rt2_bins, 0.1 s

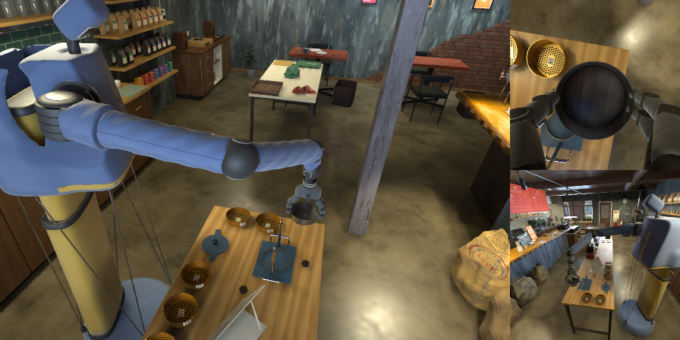R 932 -72 198, 4 18 -98, 98 -21 0, 122, tips 0 -75 177, 15 70 179, -15 70 179. Base. Camera 586 -1205 1146, 8 84 -53, 100 -8 3

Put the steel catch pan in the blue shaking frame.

0 116 117 138 125 128 124 77 128 128 128 128 128 128 128 128 128 128 128 128
